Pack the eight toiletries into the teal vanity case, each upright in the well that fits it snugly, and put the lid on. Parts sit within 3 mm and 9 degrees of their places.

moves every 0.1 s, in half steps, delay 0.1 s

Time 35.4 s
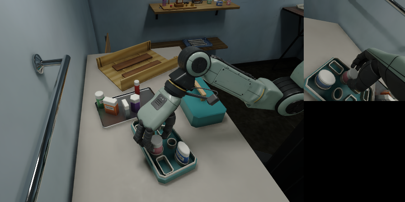C542 R505617337498600500417499444044t520524648i531586650m509587650r487551569e608593361

R475436524504490502500r500499506
R458438543504482502500r500498505
R443450561504476502500r500499503
R432464571505472504500
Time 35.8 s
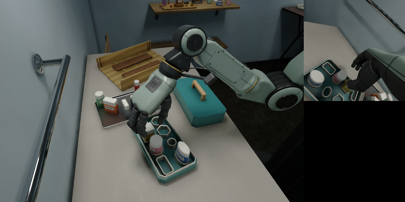C542 R500604342497600502422499438046t520523648i531588650m509589650r487549578e598588364

R428470574507472505500r500500501
R430472575507472505500
R433472574504472506500
R434472570503472508500
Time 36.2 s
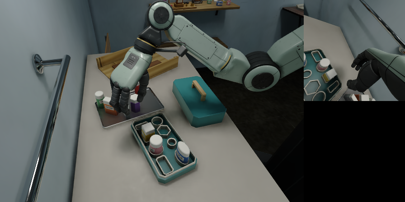C542 R484597359493600505437500422046t520523648i531588650m509589650r487548580e581575372

R442474563504476506500
R449480555504480506500
R454484548504482506500
R459490542502484505500
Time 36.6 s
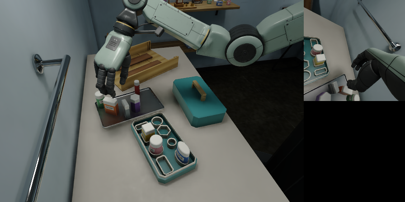C542 R471592373488599506454500411046t520523648i531588650m509588650r487548580e568558381

R466496536502486505500
R469500533503488503500
R479506524501492503500
R490514513501496503500
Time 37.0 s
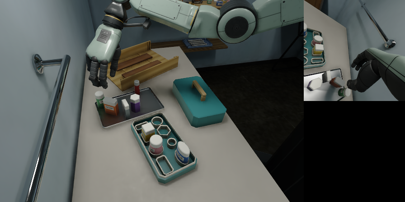C542 R462590382485599506464500407046t520523648i531588650m509588650r487548580e560543387

R497516503
hold
R500500500500500500500
R500500500
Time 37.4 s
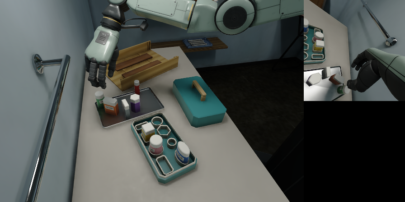C542 R461593383484598506466500406046t520523648i531588650m509588650r487548580e558539388

hold
hold
hold
R501506498e500508500
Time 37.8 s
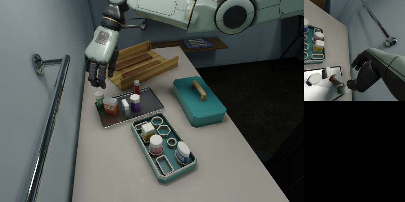C542 R461593383484598506466500406046t520523648i531588650m509588650r487548580e558539388

R500520500e500522500
R500536500e500538500
R500548500e500544500
R500552500e500542500
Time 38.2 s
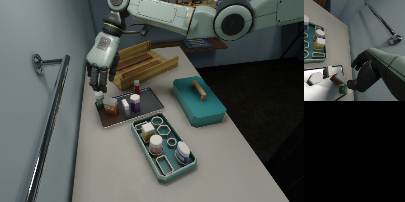C542 R461599383484598506466500406046t520523648i531588650m509588650r487548580e558544388

R500546500e500540500
R500540500e500542500
R500536500e500542500
R500526500e500540500
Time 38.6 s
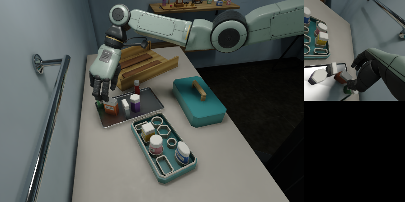C542 R461609383484598506466500406046t520523648i531588650m509588650r487548580e558553388

Re500520500
hold
hold
hold
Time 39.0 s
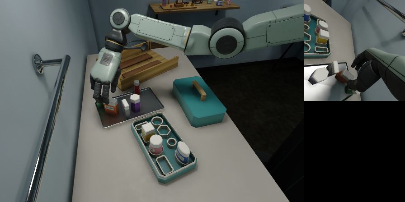C542 R461611383484598506466500406046t520523648i531588650m509588650r487548580e558558388

hold
R500514500t500502500i500498500m500498500
R500526500t500505500i500495500m500495500
R500530500
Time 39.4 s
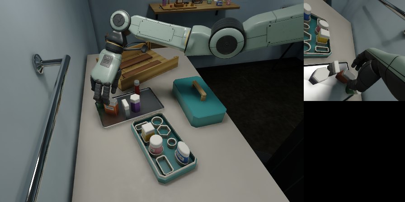C542 R461614383484599506466500406044t520524648i531587650m509587650r487548580e558558388

R500528500t500504500i500495500m500495500
R500522500t500503500i500496500m500495500
R500514500t500503500i500495500m500495500
Rt499503500i500495500m500495500
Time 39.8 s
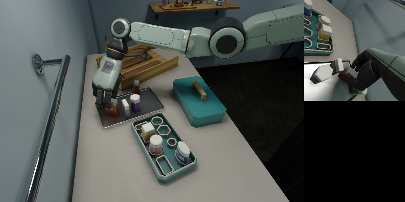C542 R461619383484599506466500406032t520529648i531581650m508581650r487548580e558558388

Rt499504500i500495500m500495500
Rt500504500i500495500m500495500
Rt500504500i500495500m500495500
Rt500499500i500495500m500498500
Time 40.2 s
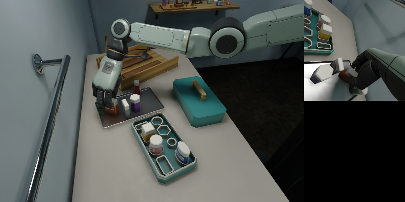C542 R461619383484598506466500406023t519533649i531575650m509575650r487548580e558558388

Rt501509498i499497499m499497498r500500499
Rt502520494i499493497m499493496r500500496
Rt503528491i498490496m499489495
R501494498t503525492i498488496r500500496
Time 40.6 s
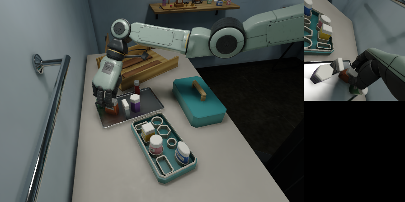C542 R461619383484598506466500406020t520535648i531574650m508574649r487548577e558558388

R501490498t502525492i498487496m499488495r500500497
R500492500r500500497
Rr500501497
hold
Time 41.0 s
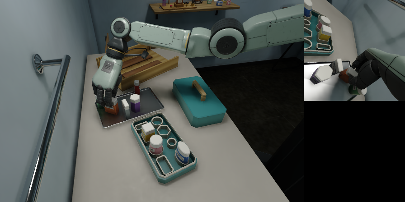C542 R461618383484598506466500406019t519535648i530574650m507573649r487548573e558558388

Rr500501497
R500498500
R500490500r500501497e500490500
R500474500e500474500
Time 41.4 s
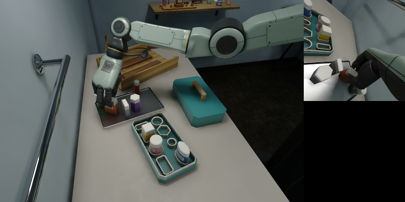C542 R461618383484598506466500406019t519535648i530574650m507573649r487550570e558558388

R500458500e500462500
R501450498r500502499e500460500
R503452499e500462500
R503458499e500460500
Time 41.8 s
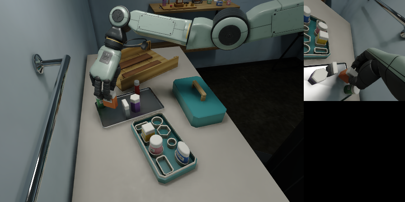C542 R461608383483598506466500406019t519535648i530574650m507573649r487551568e558551388

R500460500e500456500
R500462500e500456500
R500474500e500462500
hold
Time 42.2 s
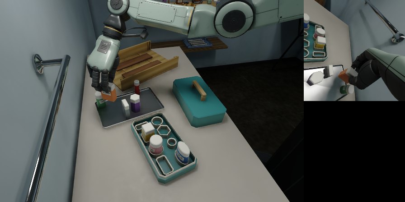C542 R461599383484598506466500406019t519535648i530574650m507573649r487552567e558542388

hold
hold
hold
hold
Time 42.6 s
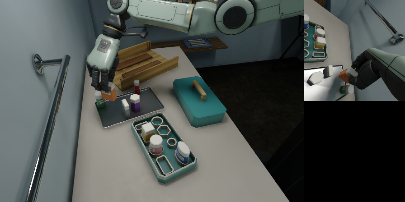C542 R461599383484598506466500406019t519535648i530574650m507573649r487552567e558539388

R503490497
R505484493500502500500
R513486484500506500500
R521488476500508500500
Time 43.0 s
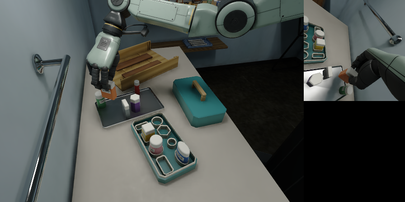C542 R461597382484598506465500406019t519535648i530574650m507573649r487552567e559541387

R525490471500510500500
R530494465500512500500
R535498458500514500500
R536498454498516499500
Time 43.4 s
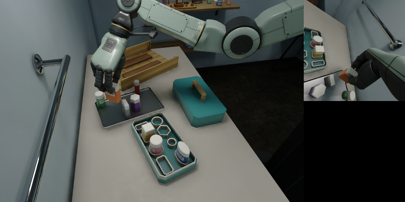C542 R468595375484598508457500410019t519535648i530573650m507573649r487552567e566555383

R543500448499518497500
R548502440501520498500
R553502435500524500500
R557502428500526500500
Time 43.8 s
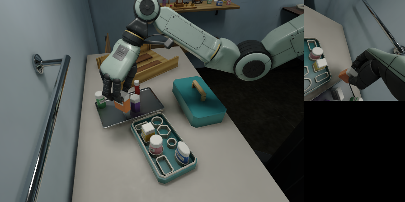C542 R478595363485598510444500417019t519535648i530573650m507573649r487552567e576570375

R562502424500526500500
R562502424501526498500
R562502424499526497500
R562502424498526499500
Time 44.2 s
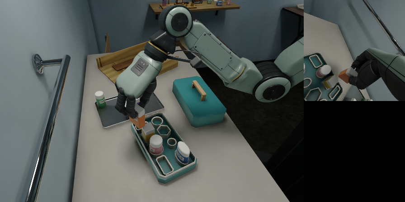C542 R492596347488598513428500431019t519535648i530573650m507573649r487552567e589582365

R562502424500526500500
R562504424501526498500
R557516430501524498500t501525492i498487495m500489496
R546536441500520500500
